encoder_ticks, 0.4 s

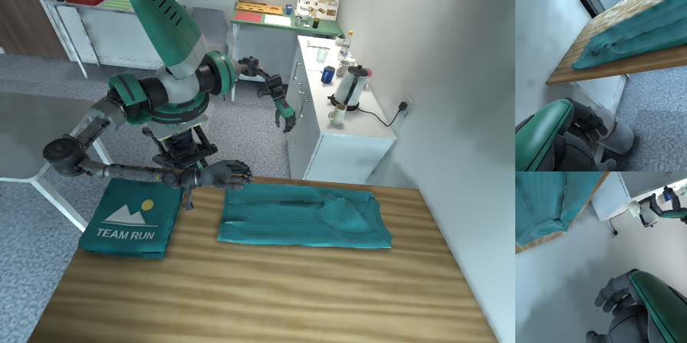R joints 95 62 -86 107 25 13 -55, 642 -95 254, 88 34 32, -25 92 -30, 33, tips 15 23 124, 21 71 125, 4 71 125, -12 72 121, -28 73 110. L joints -42 62 64 142 66 -69 28, 402 357 95, 7 0 -100, -100 0 -7, 33, tips 15 -23 124, 21 -71 125, 4 -72 125, -13 -72 122, -28 -73 110. Torso joints 163. Base. Camera 957 -396 829, -43 48 -76, 66 75 10
3128,2753,1070,3265,2337,2193,1417,33,15,23,124,21,71,125,4,71,125,-12,72,121,-28,73,110,1566,2750,2780,3669,2799,1268,2368,33,15,-23,124,21,-71,125,4,-72,125,-13,-72,122,-28,-73,110,163,0,0,2048

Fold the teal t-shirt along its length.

3112,2720,1137,3193,2658,1927,1590,34,15,23,124,21,71,125,4,71,125,-12,72,121,-28,73,110,1565,2750,2779,3668,2798,1269,2368,33,15,-23,124,21,-72,125,4,-72,125,-13,-71,122,-28,-73,110,164,0,0,2048
